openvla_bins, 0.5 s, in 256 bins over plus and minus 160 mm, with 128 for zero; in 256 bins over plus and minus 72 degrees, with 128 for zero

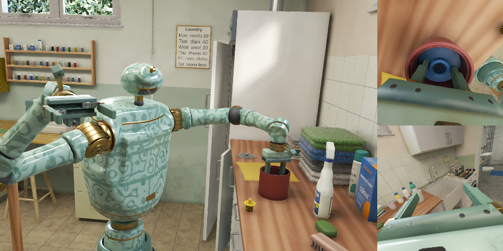R -225 -21 684, 63 26 -73, -77 10 -63, 110. L 360 218 1303, -4 98 21, -98 1 -22, 54. Base. Camera 558, 4 -98 -22

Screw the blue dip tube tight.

128 128 128 128 128 128 255 128 119 126 128 128 128 126 128 128 128
